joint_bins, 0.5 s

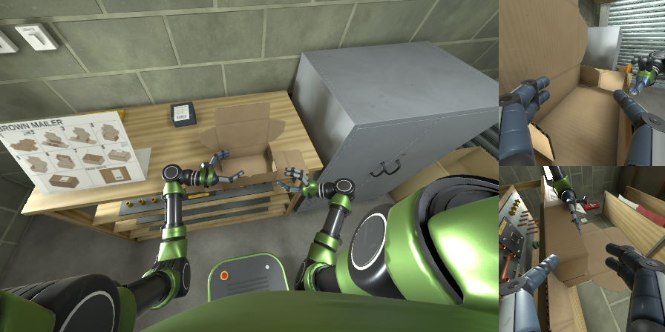R joints 40 -10 107 65 -109 -83, 427 -215 60, 45 86 23, 0 -26 97, 69, tips 0 -44 145, 12 43 147, -12 43 146. L joints -1 4 98 88 -105 10, 517 -15 90, 42 -91 -5, -91 -42 -8, 95, tips 0 56 145, 12 -55 147, -12 -56 147. Torso joints 521. Base. Head -10 57. Camera 99 -12 694, 54 -9 -84, -17 -99 0

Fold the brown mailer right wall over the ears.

158 131 100 141 127 159 140 128 128 128 128 128 128 128 128 128 128 128 128 128 128 128 193 128 129 129 128 128 128 128 129 128 128 128 128 128 128 128
